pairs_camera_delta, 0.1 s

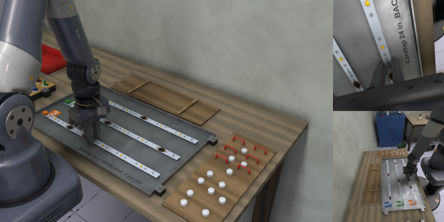R -213 80 1024, -1 83 55, -61 44 -66, 16. Base. Camera 640, 1 -84 -55

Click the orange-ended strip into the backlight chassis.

position x=+0 y=+0 z=+1 rotation rx=+0.1 ry=+0.0 rz=+0.0 grip=+10 | base forward=+0 left=+0 turn_left=+0.0
